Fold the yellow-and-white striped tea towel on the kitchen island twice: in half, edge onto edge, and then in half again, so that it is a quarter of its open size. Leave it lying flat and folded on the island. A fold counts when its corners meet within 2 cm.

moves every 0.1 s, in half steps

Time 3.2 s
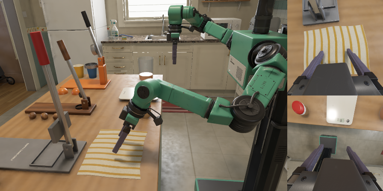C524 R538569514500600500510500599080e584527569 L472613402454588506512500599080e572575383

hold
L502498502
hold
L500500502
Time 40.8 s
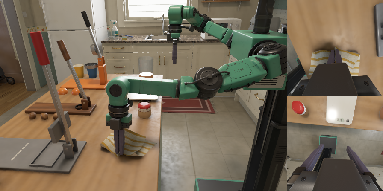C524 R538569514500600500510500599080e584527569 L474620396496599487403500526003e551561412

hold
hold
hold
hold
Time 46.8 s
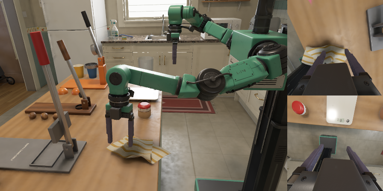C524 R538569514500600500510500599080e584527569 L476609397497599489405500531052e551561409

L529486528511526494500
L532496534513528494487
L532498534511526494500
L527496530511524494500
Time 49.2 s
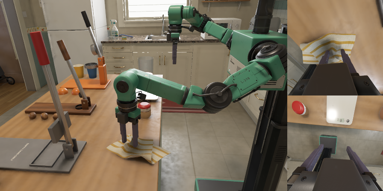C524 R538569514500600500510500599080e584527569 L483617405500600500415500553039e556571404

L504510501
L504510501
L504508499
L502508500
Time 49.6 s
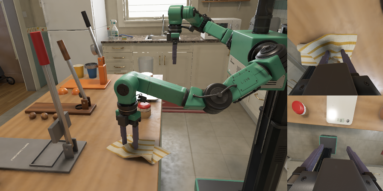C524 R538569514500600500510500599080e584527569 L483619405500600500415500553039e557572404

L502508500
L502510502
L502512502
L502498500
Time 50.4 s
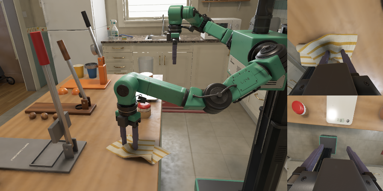C524 R538569514500600500510500599080e584527569 L483620405500600500415500553039e557572404

hold
L504502501
L504506501500500500507
L506506499
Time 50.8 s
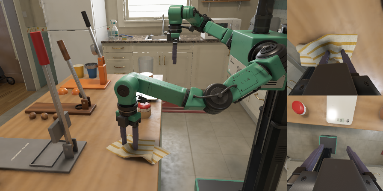C524 R538569514500600500510500599080e584527569 L483620405499600500415499553039e557572404

L508506499500500498514
L508506497
L508506497500500500508
L510506496
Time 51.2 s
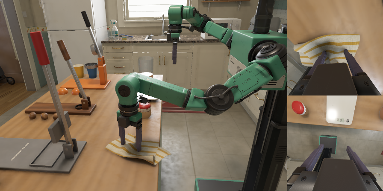C524 R538569514500600500510500599080e584527569 L484620405499600500415499553060e558573403

L510506496500500498507
L509506495
L509506495500500500508
L509506495
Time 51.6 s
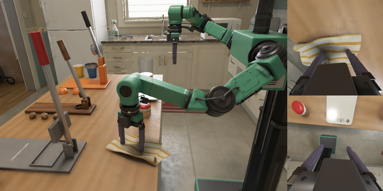C524 R538569514500600500510500599080e584527569 L485620404499600500415499553073e559574402

L509506495500500498507
L509506495
L510506496
hold
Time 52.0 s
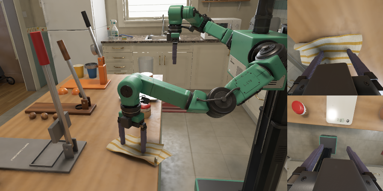C524 R538569514500600500510500599080e584527569 L486620404500600500415500553080e559575401

L508506497
hold
hold
hold
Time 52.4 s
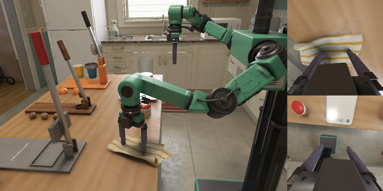C524 R538569514500600500510500599080e584527569 L486620403500600500415500553080e559575401

L504490499500500500497
L506476499
L508460501
L513454504500502500474
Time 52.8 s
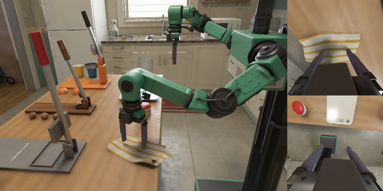C524 R537569514500600500510500599080e584527569 L487614403500600500415499553063e559574401

L522464511
L533478515500504498479e512508486
L537490515500506498500e517508477
L532498513e516504473
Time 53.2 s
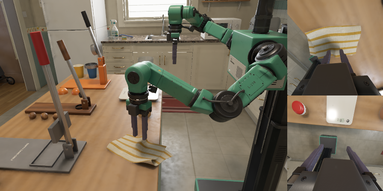C524 R538569514500600500510500599080e584527569 L493610406500600500417500556030e562576397

L522500509500502498500e509500482
hold
hold
hold
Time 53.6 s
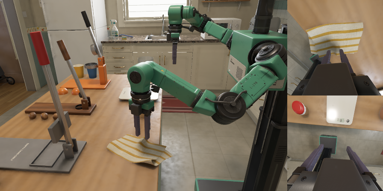C524 R537569514500600500510500599080e584527569 L495610407501600500417501556030e564576394

hold
hold
L502498500
L500498498
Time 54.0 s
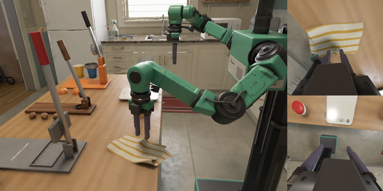C524 R538569514500600500510500599080e584527569 L495610407501600500417501556030e563576395

hold
hold
hold
L504502501
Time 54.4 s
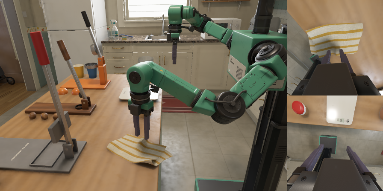C524 R537569514500600500510500599080e584527569 L495610407501600500417501556030e563576395

L504506501
L502508500e503494493
L502510500e502492490
L502510500e503494491
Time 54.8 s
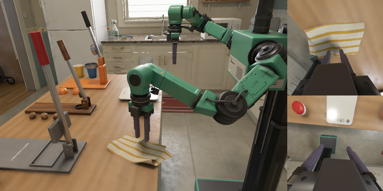C524 R538569514500600500510500599080e584527569 L495613407501600500417501556030e564575393

L502510500e501496494
L502508502e501496494
L502508502e501494494
L502508500
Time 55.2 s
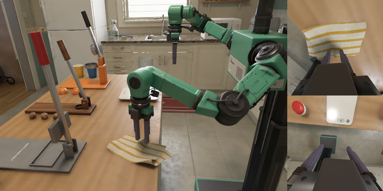C524 R537569514500600500510500599080e584527569 L495615407501600500417501556030e565574391

L502510500
L504510501
L504510501
L502510500
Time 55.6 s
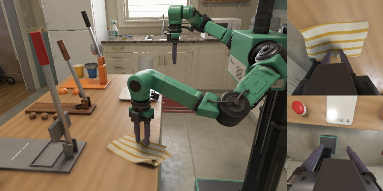C524 R538569514500600500510500599080e584527569 L495618407501600500417501556030e565575391

L502508500
L502508502
L502510502
L502510500
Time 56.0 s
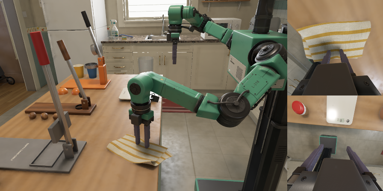C524 R538569514500600500510500599080e584527569 L495620407501600500417501556030e566576391

L502510500
L502498500
hold
hold
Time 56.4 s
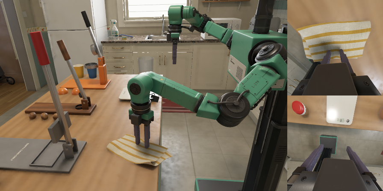C524 R537569514500600500510500599080e584527569 L495620407501600500417501556030e565576391

hold
hold
hold
L502502500
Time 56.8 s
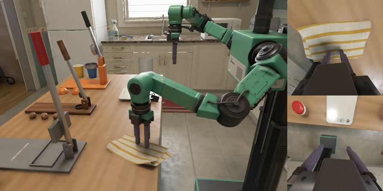C524 R538569514500600500510500599080e584527569 L495620407501600500417501556030e566576391

L504504499500500500505
L506504499
L508504497500500500511
L508504497
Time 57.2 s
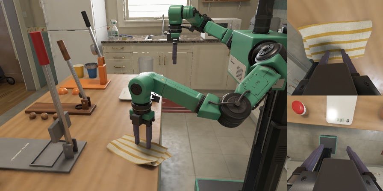C524 R538569514500600500510500599080e584527569 L495620406500600500417500556041e566576391

L508504497500500500507
L509504495
L509504495500500498506
L509504495
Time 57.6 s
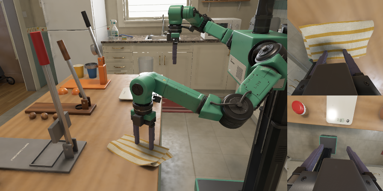C524 R538569514500600500510500599080e584527569 L496620406500600500417500556052e567576390

L509504495500500500506
L511504494
L510504496
L508504497
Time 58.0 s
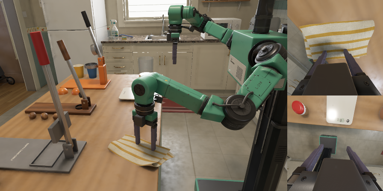C524 R538569514500600500510500599080e584527569 L498620405500600500417500556058e568577388

hold
hold
L507504495500506498500
L509504493500512498500
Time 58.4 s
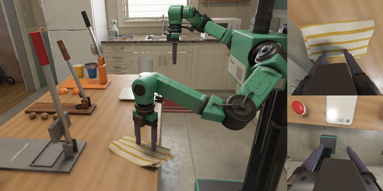C524 R538569514500600500510500599080e584527569 L498620405500600500419500559058e569577388

L509504493500514500500
L509504493500514500500
L509504493500514498500
L509504491500514498500
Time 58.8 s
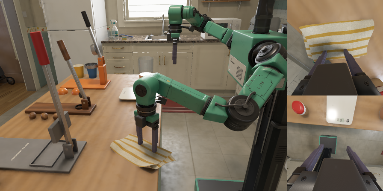C524 R538569514500600500510500599080e584527569 L499620403501600500425500567058e570576387

L509504491498514500500
L509502493498514500500
L507502495
hold
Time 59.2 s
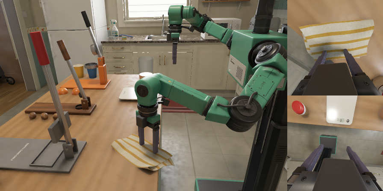C524 R538569514500600500510500599080e584527569 L500620402500600500431500572058e571576385

hold
hold
hold
hold
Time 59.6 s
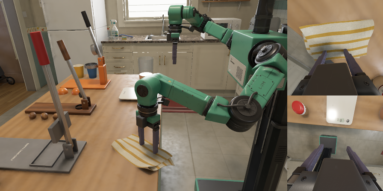C524 R538569514500600500510500599080e584527569 L500620402500600500431500572058e571576385

L499504494500512500500
L494504489500522500500
L492502485500526500500
L492504485500526500500
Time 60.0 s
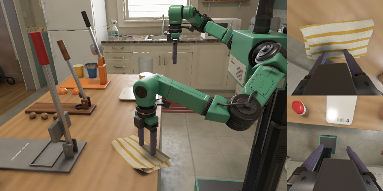C524 R538569514500600500510500599080e584527569 L499620400500600500443500582058e570575385

L492504485500526500500
L490502485498526500500
L490504485498528500500
L490504485500528500500
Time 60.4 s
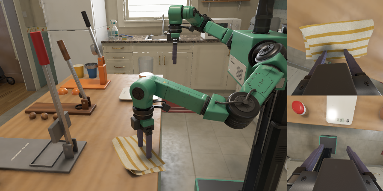C524 R538569514500600500510500599080e584527569 L496620398500600500460500592058e569573385

L490502485500526500500
L488502486498526500500
L488504486498526500500
L490502485500524500491
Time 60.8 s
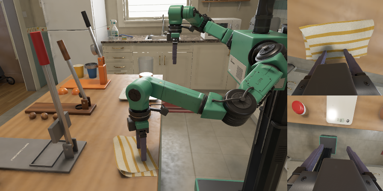C524 R538569514500600500510500599080e584527569 L494620395501600500479500598058e567572386

L494502489500514500490
L499504494498506502490
L501504496498502502493
L503502493500500500490
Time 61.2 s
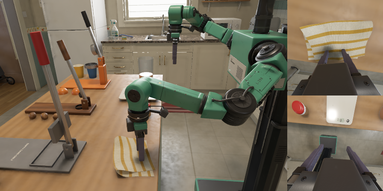C524 R538569514500600500510500599080e584527569 L493620393500600500483500599040e566571386

L503502491
L503504491
L503504493
L505502493500500500507
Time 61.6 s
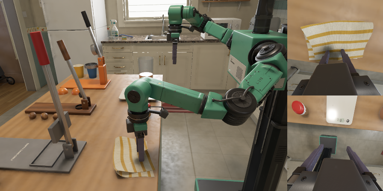C524 R538569514500600500510500599080e584527569 L493620392500600500483500599039e567571386

hold
L503504493498500500513
L503504493
L505502493500500500506
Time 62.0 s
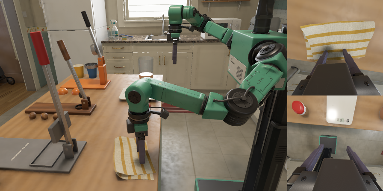C524 R538569514500600500510500599080e584527569 L493620391500600499483501599057e567571386

L505504491
L503504491
L503502493
L503504493
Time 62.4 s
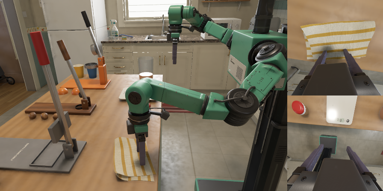C524 R538569514500600500510500599080e584527569 L493620390500600500483500599057e567570385

L503504495
hold
hold
L502486498500500498503
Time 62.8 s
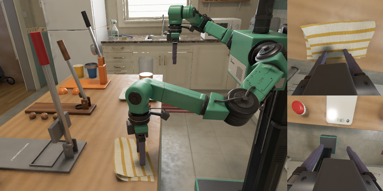C524 R538569514500600500510500599080e584527569 L493620390500600500483500599057e567570385

L496470499500500500505
L480462499499502506500
L465464499498502510504
L449476500496502515500
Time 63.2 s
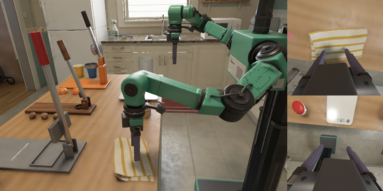C524 R538569514500600500510500599080e584527569 L487613389495600499484500599066e564568387

L435490500495504521504
L431498499495504523500
L437504498497502521500
L453512499498500514500
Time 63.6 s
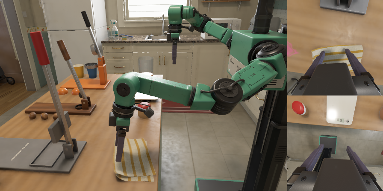C524 R537569514500600500510500599080e584527569 L473613389481598497486500599070e559565393

L469518499
L484514500
hold
hold
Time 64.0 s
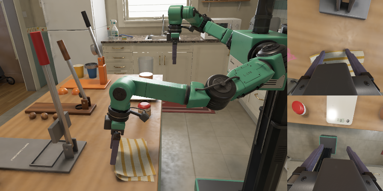C524 R537569514500600500510500599080e584527569 L469616389480598497486500599070e556563398

hold
hold
L502502502
L503506504
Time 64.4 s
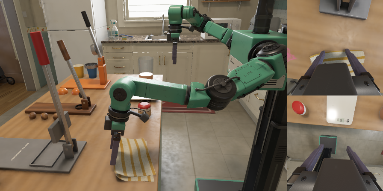C524 R538569514500600500510500599080e584527569 L469616389479598497486500599070e556564398

L503508504
L504508501
L504508501
L504508501
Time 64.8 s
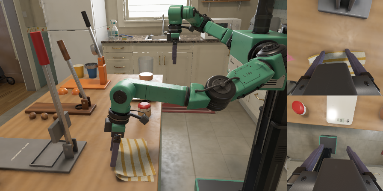C524 R538569514500600500510500599080e584527569 L469619389479598497486500599070e556564398

L504510501
L504510501
L502508502
L504498499
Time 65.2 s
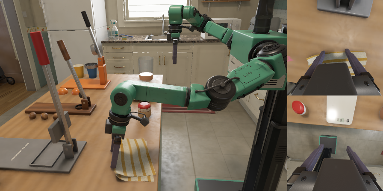C524 R538569514500600500510500599080e584527569 L469620389479598497486500599070e556565399

hold
hold
L502498502
hold
